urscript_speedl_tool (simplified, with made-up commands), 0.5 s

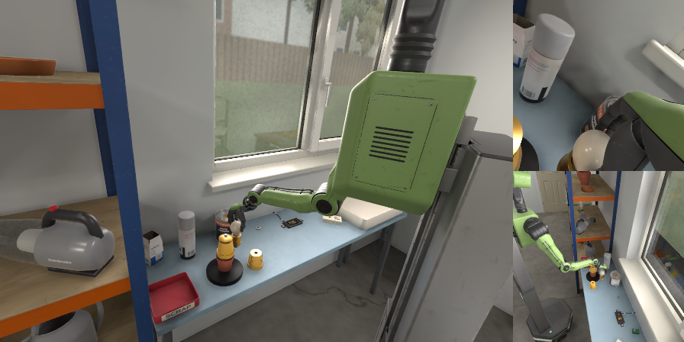R -44 651 975, 0 100 0, -69 0 72, 51, tips 15 13 124, 21 79 125, 3 79 125, -13 73 122. Base. Camera 812, 3 36 93, 100 -7 0

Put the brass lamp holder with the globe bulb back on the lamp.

speedl(in_tool([0.028, -0.015, -0.180, 0.00, 0.00, 0.01]), a=5)
rq_move(160)
set_thumb([0.000, 0.000, 0.000])
set_index([0.000, 0.000, 0.000])
set_middle([0.000, 0.000, 0.000])
set_ring([0.000, 0.000, 0.000])
set_base([0.000, 0.000, 0.000])
